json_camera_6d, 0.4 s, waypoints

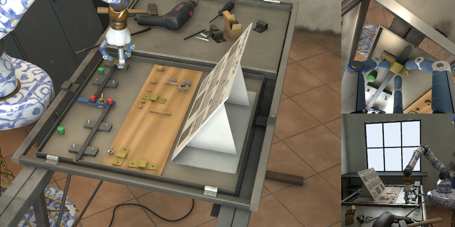R -190 -185 2057, -7 78 62, 96 21 -17, 36, tips 0 -26 132, 22 13 132, -23 13 133. Base. Camera 2024, 1 -80 -61
{"arm": {"position": [-0.190, -0.185, 2.057], "rotation": [0.260, -0.584, 0.769, 0.963, 0.211, -0.165], "gripper": 0.036, "thumb": [0.000, -0.026, 0.132], "index": [0.022, 0.013, 0.132], "middle": [-0.023, 0.013, 0.133]}, "base": [0.000, 0.000, 0.000]}

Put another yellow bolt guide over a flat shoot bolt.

{"arm": {"position": [-0.184, -0.198, 2.035], "rotation": [0.285, -0.582, 0.762, 0.957, 0.219, -0.191], "gripper": 0.040, "thumb": [0.000, -0.028, 0.132], "index": [0.024, 0.014, 0.132], "middle": [-0.024, 0.014, 0.133]}, "base": [0.000, 0.000, 0.000]}
